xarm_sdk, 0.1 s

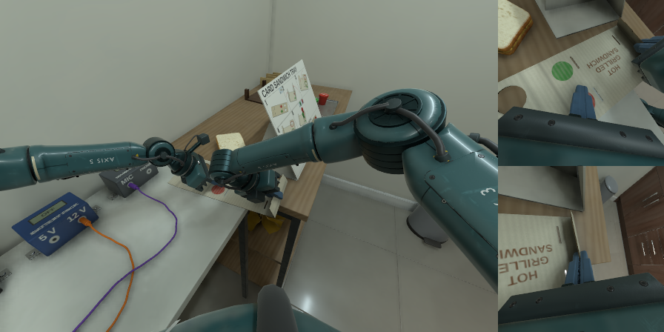R 494 -32 21, 31 -62 -72, -22 -79 58, 1. L 533 142 17, 32 -57 -75, -87 -49 0, 0. Base. Head 6 40. Camera 111 10 445, 76 8 -64, 10 -99 0
right.set_servo_cartesian([494.4, -32.4, 21.4, 141.4, -22.4, 1.3])
right.set_gripper_position(11)
left.set_servo_cartesian([532.8, 141.7, 17.1, -179.7, -41.3, -60.9])
left.set_gripper_position(0)
base.move(0.0, 0.0, 0.0)
head.move(6.0, 40.0)

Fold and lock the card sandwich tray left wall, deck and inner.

right.set_servo_cartesian([496.2, -34.6, 32.3, 151.0, -24.4, -2.5])
right.set_gripper_position(119)
left.set_servo_cartesian([531.8, 141.7, 2.2, -180.4, -39.9, -60.6])
base.move(-0.1, 0.0, 0.0)
